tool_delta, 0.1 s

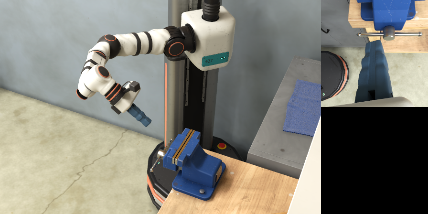R -46 1029 1179, 73 62 -28, -23 -17 -96, 0. Camera 2049, 0 64 77, 100 0 0

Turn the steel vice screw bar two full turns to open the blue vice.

R482536512492510496501
